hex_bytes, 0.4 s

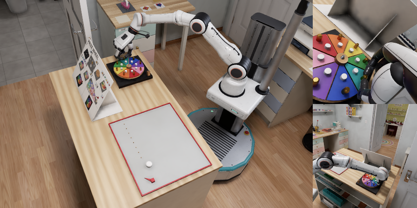R -167 1218 1457, -6 100 -4, -80 -7 -59, 2, tips 23 48 154, 26 80 156, 9 64 89, -14 61 79, -31 59 72. Base. Camera 1267, 4 75 66, 100 -5 0

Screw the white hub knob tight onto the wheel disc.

9618AC6A6800800800CED7F772C82F7E68FC80B8007D889F8067DB86B8027DA856800800800
